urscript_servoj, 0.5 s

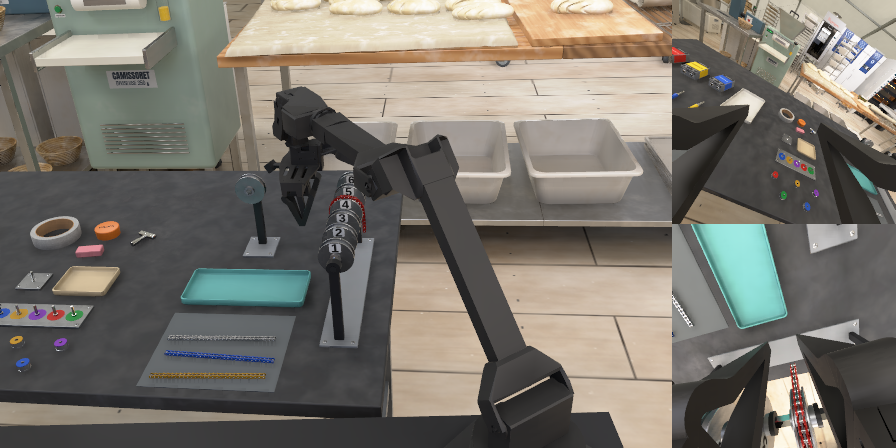R joints 31 41 47 0 91 127, 526 -190 952, 1 0 -100, 99 -11 1, 26. L joints -98 -74 151 80 102 115, 256 485 1123, 98 -3 -21, 2 -97 25, 66. Camera -494 -313 1525, 86 6 -50, 3 -100 -7
servoj([0.5440, 0.7177, 0.8250, -0.0054, 1.5898, 2.2215]) # right
rq_move(155) # right
servoj([-1.7146, -1.2843, 2.6400, 1.3953, 1.7859, 2.0038]) # left
rq_move(0) # left

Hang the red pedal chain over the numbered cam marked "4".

servoj([0.5464, 0.7294, 0.7635, 0.0034, 1.6241, 2.2265]) # right
